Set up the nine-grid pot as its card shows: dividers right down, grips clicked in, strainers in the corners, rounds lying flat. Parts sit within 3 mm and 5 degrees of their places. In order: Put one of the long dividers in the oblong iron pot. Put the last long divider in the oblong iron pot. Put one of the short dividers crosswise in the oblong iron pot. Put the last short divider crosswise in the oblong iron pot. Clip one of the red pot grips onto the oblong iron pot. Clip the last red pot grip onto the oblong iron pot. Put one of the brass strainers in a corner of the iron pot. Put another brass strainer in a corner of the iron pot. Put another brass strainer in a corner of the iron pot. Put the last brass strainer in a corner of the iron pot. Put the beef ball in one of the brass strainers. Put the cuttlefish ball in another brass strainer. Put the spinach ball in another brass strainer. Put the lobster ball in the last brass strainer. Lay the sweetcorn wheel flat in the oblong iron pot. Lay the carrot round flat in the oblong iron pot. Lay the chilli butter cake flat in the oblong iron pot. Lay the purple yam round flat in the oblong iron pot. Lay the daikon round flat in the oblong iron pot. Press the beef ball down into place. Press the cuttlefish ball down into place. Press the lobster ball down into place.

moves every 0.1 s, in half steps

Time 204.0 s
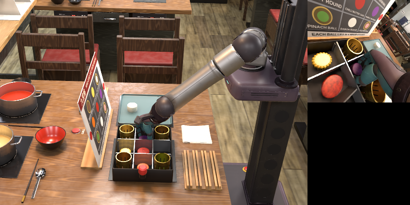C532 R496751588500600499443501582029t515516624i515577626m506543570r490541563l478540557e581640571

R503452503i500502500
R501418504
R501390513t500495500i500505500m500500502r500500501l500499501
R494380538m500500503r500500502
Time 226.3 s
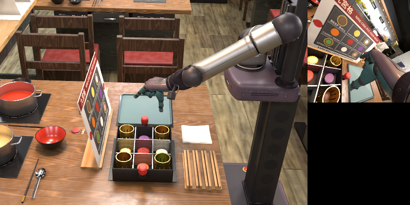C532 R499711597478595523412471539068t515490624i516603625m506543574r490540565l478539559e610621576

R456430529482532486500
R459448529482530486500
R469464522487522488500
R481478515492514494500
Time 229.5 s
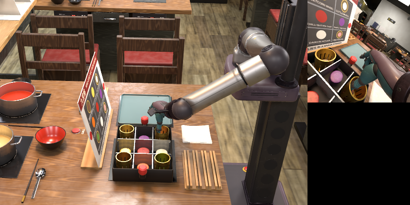C532 R506738599477595523468470590068t515490624i516603625m506543574r490540565l478539559e603647565

R503532503
R507522505
R511512506
R514506509
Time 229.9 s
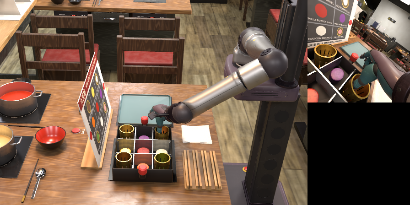C532 R506742599477595523468471590068t515489623i516603625m506543574r490540565l478539559e602650564

R512502508
R508498506
R504482504
R503460503
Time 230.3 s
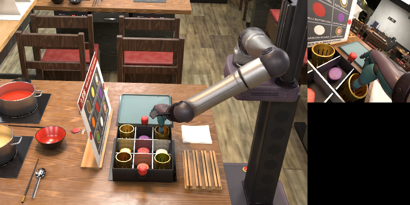C532 R508741600477595522468471590068t515489623i516603625m506543574r490540565l478539559e603649564

R501424501
R501394501
R498370504
R494362505
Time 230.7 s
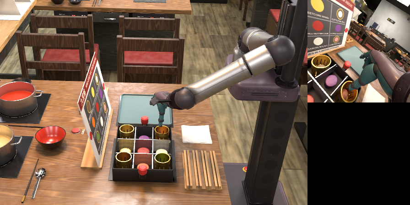C532 R508724600477595522468471590068t515489623i516603625m506543574r490540565l478539559e606640567

R488362508
R481372509
R478396509
R478426509
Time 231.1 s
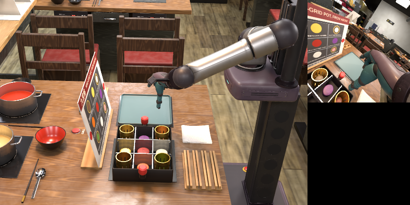C532 R505706600477595522468471590068t515489623i516603625m506543574r490540565l478539559e608628572

R485456508
hold
hold
hold
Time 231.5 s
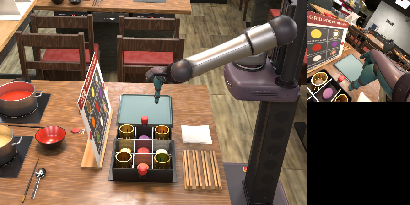C532 R503701601477595523468471590068t515489623i516603625m506543574r490540565l478539559e607625574

hold
R504516502
R508538500
R513570499
R516594497
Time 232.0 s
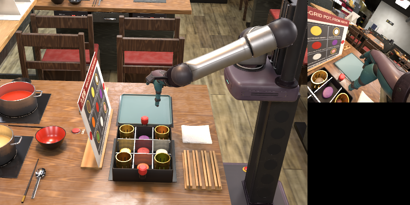C532 R504706601477595523468470590068t515489623i516603625m506543574r490540565l478539559e607628572

R517610495
R516612497
R510594499
R507570502
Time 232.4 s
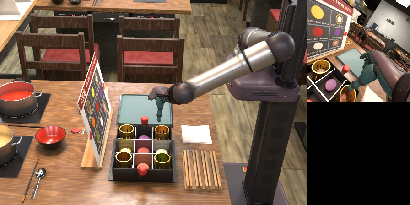C532 R506723600477595523468470590068t515489623i516603625m506543574r490540565l478539559e606638567

R504540502
hold
hold
hold
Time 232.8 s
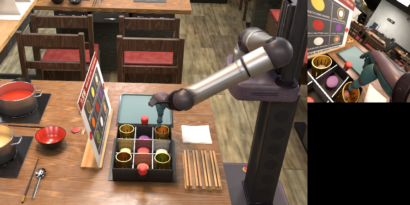C532 R506729600477595523468471590068t515489623i516603625m506543574r490540565l478539559e605641566

R501500501
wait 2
R501512501
R501528501
R501544501
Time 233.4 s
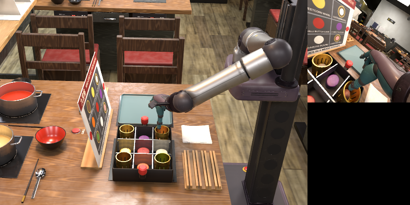C532 R506730600477595523468471590068t515489623i516603625m506543574r490540565l478539559e605642566

R501552501
R503552503
R503548503
R503538503
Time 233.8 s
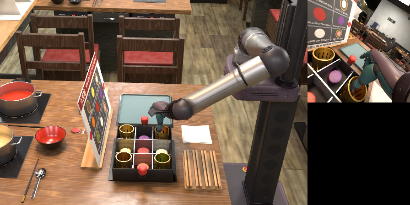C532 R506739600477595523468471590068t515489623i516603625m506543574r490540565l478539559e603648564

R504526502
R508516503
R511506503
R512504505
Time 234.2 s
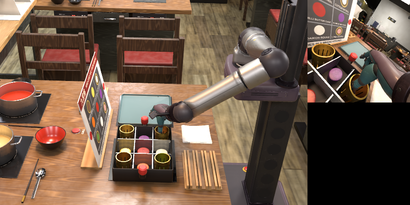C532 R507742600477595522468471590069t516489623i516603625m506543574r490540565l478539559e603650564

R508500503
R504484504
R503460503
R500424503
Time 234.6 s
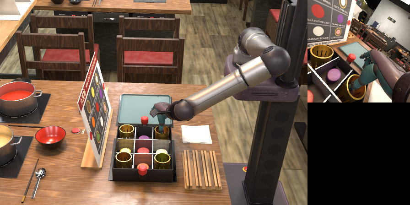C532 R508739600477595522468471590068t515489623i516603625m506543574r490540565l478539559e604648564

R500392503
R498372504
R494362503
R487364506
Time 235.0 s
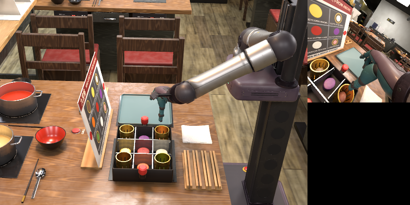C532 R507719600477595522468471590068t515489623i516603625m506543574r490540565l478539559e607636568

R481372506
R477398507
R477426507
R484456506
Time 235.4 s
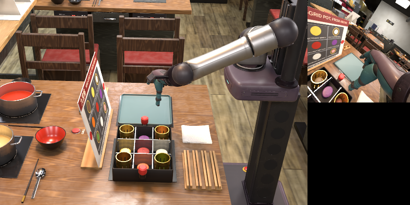C532 R504703601477595523468471590068t515489623i516603625m506543574r490540565l478539559e608626573

R490478504
hold
hold
hold
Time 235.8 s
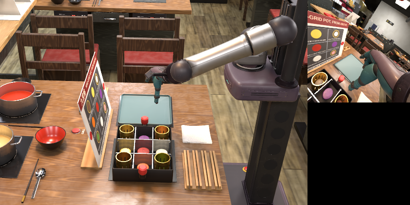C532 R503701601477595523468471590068t515489623i516603625m506543574r490540565l478539559e607625573

hold
hold
hold
hold
